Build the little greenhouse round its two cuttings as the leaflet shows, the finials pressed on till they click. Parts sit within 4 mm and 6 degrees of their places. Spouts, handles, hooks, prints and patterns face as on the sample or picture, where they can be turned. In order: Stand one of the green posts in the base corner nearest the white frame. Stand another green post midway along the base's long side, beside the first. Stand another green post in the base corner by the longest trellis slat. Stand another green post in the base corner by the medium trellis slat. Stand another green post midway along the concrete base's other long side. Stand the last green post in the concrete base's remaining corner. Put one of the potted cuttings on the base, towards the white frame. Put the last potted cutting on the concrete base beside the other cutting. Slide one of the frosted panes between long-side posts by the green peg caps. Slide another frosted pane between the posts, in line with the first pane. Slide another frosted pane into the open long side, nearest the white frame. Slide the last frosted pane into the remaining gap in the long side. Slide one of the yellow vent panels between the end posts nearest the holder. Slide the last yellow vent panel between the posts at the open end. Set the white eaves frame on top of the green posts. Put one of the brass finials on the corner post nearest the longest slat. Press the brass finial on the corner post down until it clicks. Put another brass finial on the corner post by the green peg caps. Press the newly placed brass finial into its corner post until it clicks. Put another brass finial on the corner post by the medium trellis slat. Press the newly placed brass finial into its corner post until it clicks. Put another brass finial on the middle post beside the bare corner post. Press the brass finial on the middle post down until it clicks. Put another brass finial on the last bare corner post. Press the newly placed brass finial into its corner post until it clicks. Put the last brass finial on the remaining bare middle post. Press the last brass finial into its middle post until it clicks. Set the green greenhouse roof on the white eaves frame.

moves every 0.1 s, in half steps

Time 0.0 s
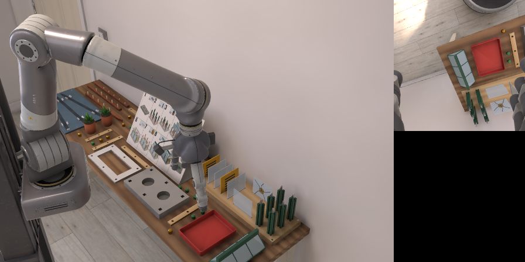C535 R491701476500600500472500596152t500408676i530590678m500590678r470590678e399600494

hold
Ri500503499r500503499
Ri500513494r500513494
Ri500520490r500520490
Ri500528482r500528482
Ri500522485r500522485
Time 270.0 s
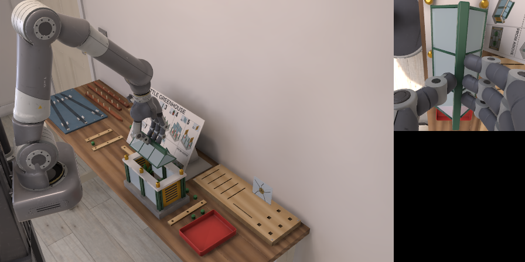C535 R450735575506600504577493563006t500484675i530514678m500514678r470514678e391599521

R496578501
R500552498502500500500
R500526498
hold
hold
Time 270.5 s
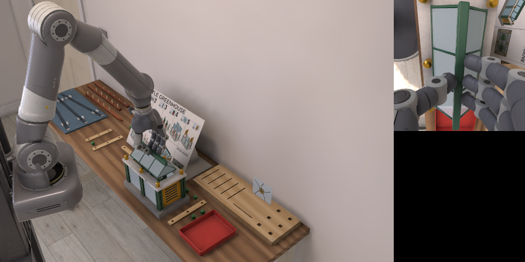C535 R449744575506600505577492563006t500484675i530514678m500514678r470514678e399602525

hold
hold
R502494498
R502490498
R502500498
R500514498
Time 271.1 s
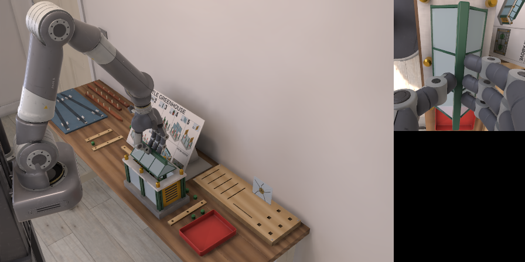C535 R450744575506600505577492563006t500484675i530514678m500514678r470514678e399601525

R500520500
R500518500
R500516500
R500516500
hold
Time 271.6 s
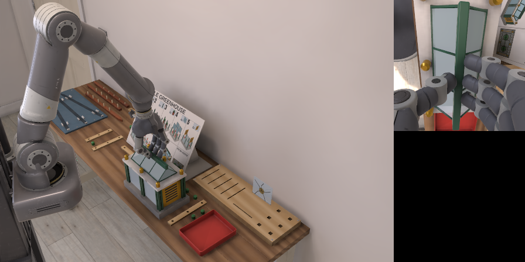C535 R450749575506600505577492563006t500484675i530514678m500514678r470514678e403603527

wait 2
R500502500t500513494i500492497m500492497r500493497
Rt500504498i500497499m500497499r500497499
Rt500499500i500501500m500501500r500501500
R500498500t500498500i500502500m500502500r500502500
R500478498t500497500i500504500m500504500r500504500
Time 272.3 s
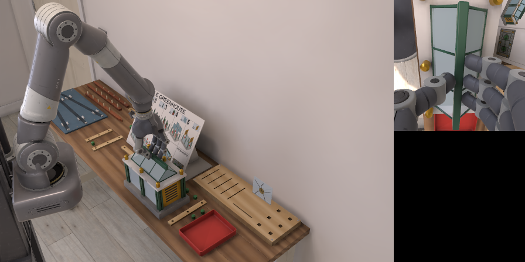C535 R450749575506600505577492563010t500482676i530515678m500515678r470515678e402603527

R500452500t500496500i500504500m500504500r500504500
R498428500t500493500i500507500m500507500r500508500
R500420498i500506500m500506500r500506500
R502436500
R500458500
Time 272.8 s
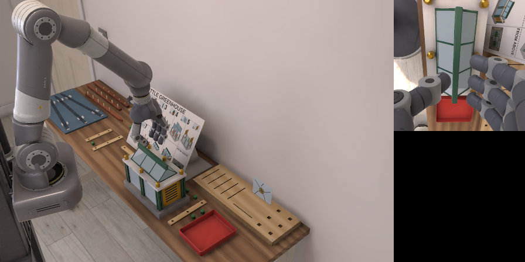C535 R450732575507600505577491563024t500475676i530523678m500523678r470523678e390599520

R500480500
hold
hold
hold
hold
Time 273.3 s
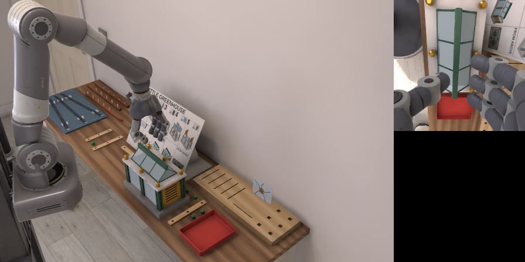C535 R450729575506600505577492563025t500475676i530523678m500523678r470523678e389598519

hold
hold
hold
hold
hold
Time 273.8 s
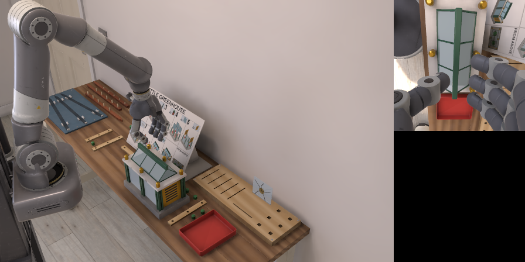C535 R450729575506600505577492563025t500475676i530523678m500523678r470523678e389598519

hold
hold
hold
hold
hold
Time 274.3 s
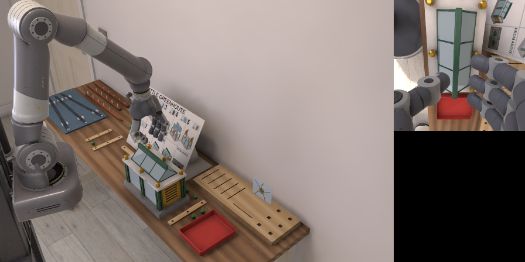C535 R450729575506600505577492563025t500475676i530523678m500523678r470523678e389598519

done
